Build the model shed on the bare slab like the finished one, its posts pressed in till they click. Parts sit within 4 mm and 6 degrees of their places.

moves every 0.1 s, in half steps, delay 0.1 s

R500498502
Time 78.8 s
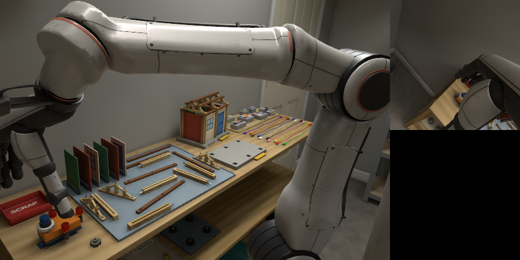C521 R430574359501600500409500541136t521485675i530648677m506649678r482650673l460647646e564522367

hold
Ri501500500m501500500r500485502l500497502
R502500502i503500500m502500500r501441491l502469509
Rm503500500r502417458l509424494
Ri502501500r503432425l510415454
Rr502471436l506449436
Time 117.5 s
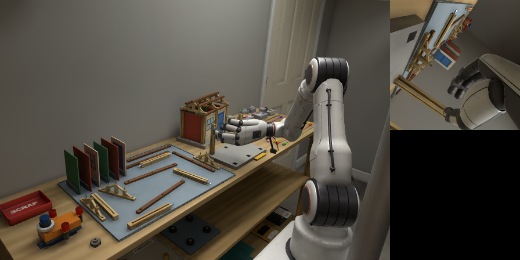C521 R532614547415500552449516416030t521541676i533592678m509592678r486557594l470555585e596536462

R494496461536454474500
R488498465538452472500
R487498468540450471500
R485498468540450471500
R485498470540450471500
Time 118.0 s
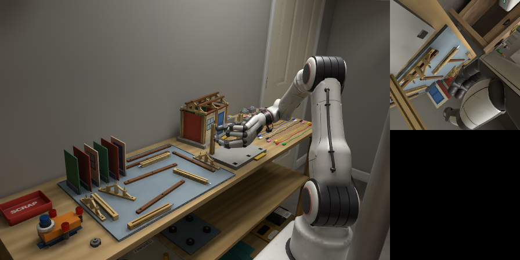C521 R529614537402511517492552415030t521541676i533592678m509592678r486557594l470555585e592535461

R483498472540450469500
R481500473540450469500
R479500473540450471500
R479498473540450471500
R479500473540452469500
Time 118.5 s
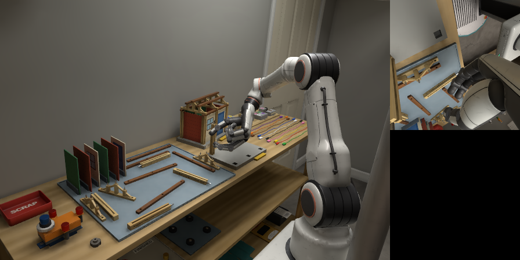C521 R524616528410539481543573447030t521541676i533592678m509592678r486557594l470555585e584532456

R479500471540452469500
R477500469540452471500
R477502469540452471500
R476504467540452471500
R476506465540452471500
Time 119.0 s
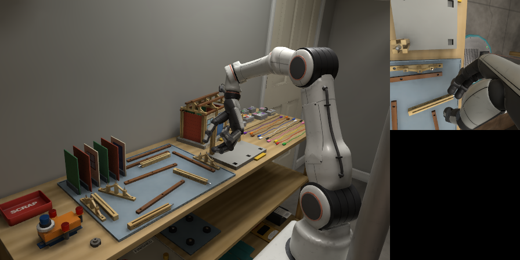C521 R519619518442574466577564508030t521541676i533592678m509592678r486557594l470555585e577527443

R476508465540452471500
R476510463540452471500
R476514461540452471500
R475520459540452471500
R475526459538454474500
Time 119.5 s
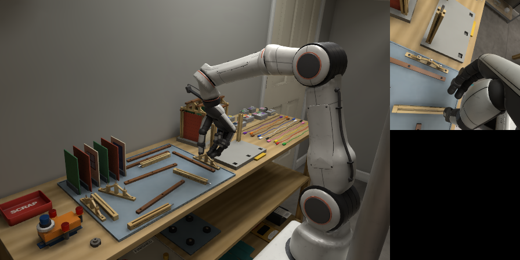C521 R515624510476594477576533557030t521541676i533592678m509592678r486557594l470555585e576523429

R477530459536456474500
R482534464531464479500
R485542468524472484500
R490544477516480489500
R496540488
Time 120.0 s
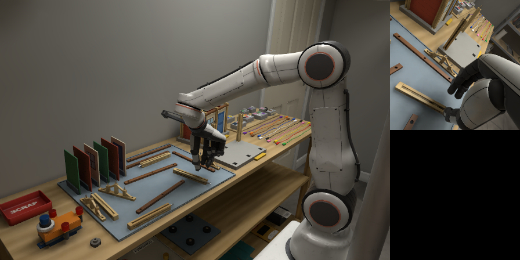C521 R510636502501600500555500583030t521541676i533592678m509592678r486557594l470555585e574523423

R501532496
R502518500
R502508500
R502502500500500500500
hold
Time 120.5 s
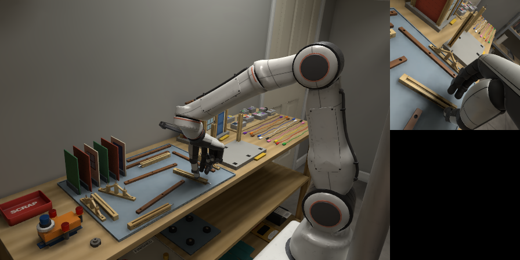C521 R510640502500600500555500583030t521541676i533592678m509592678r486557594l470555585e572523424

hold
R502504500
R502512502
R502524502
R502528500
R502524500
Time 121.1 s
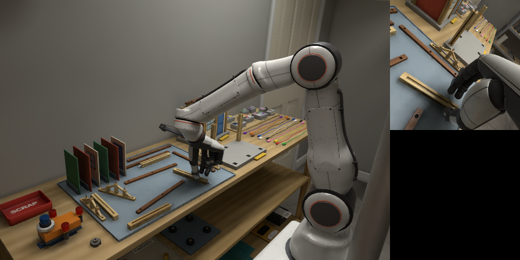C521 R510644502500600500555500583030t521541676i533592678m509592678r486557594l470555585e570524426

R502514500
hold
hold
hold
Rt500504500i500496500m499494499
hold
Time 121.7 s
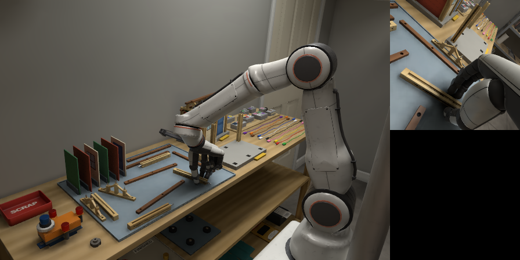C521 R510646502500600500555500583028t521542676i533591678m509591678r486557594l470555585e569524426

Rt500504500i500496500m500495500
Rt500503500i500496500m500496500
Rt500503500i500496500m500496500
Rt500503500i500495500m500495500
Rt500499500i500495500m500499500
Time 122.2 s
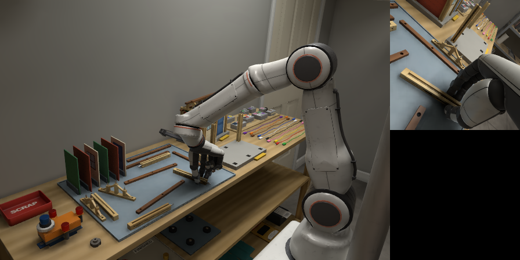C521 R510646502500600500555500583017t521546676i533585678m509584678r486557594l470555585e569524426

Rt499500500i501500500
Rt501511497i499497498m500496498r500501498l501500498
Rt502522494i498493497m499491496r500500496l501501496
Rt503527490i498488495m499487494r500500496
Rt503525491r500500496l501501496
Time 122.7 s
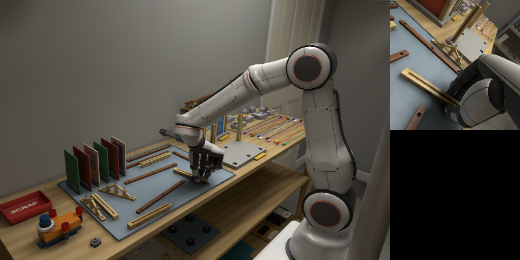C521 R510646502500600500555500583013t522549676i533583678m509583678r486557591l470556582e569524426

Ri498487495m500487494r500500496l501501496
Rr500500496
Ri498487496r500501496l500501497
Rr500501496l500501497
hold
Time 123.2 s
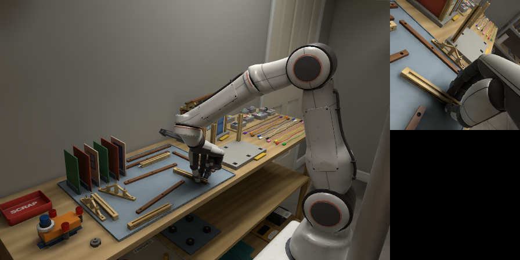C521 R510646502500600500555500583012t522549676i534583678m510583678r486557585l470558576e569524426

Rr499501496l500501497
R502496500
R502486500
R502472500r500502499l500501499
R504454501496504503500
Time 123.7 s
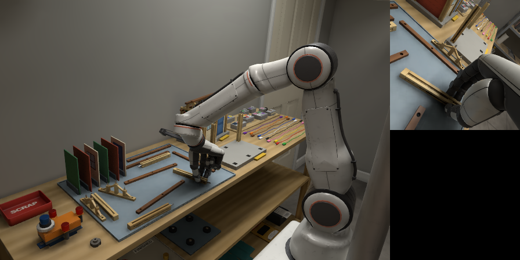C521 R511643502500600500555500583012t522549676i534583678m510583678r486559580l469559573e571524425

R511438506491510506500
R524430512484520513500r499502499
R539432518475532518500
R551438526465542524500
R556448533462546528500
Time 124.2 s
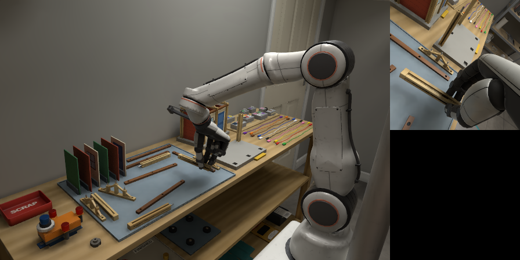C521 R517626505484597484571523566012t522549676i534583678m510583678r485561579l469560572e579522424

R557456537458550529500
R555464538458550529500
R551472540460548529500
R549478541460548529500
R543482542460548529500
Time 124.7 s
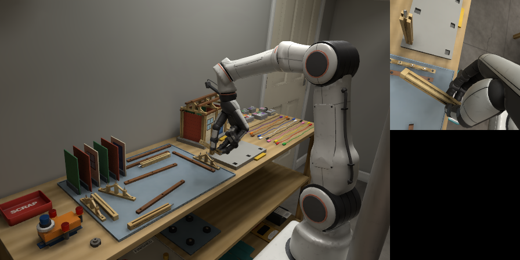C521 R529616515445577467578561513012t522549676i534583678m510583678r485561579l469560572e582524434

R540486544462548528500
R538488545460548529500
R533490543460548529500
R529492544460548529500
R525494543462548528500
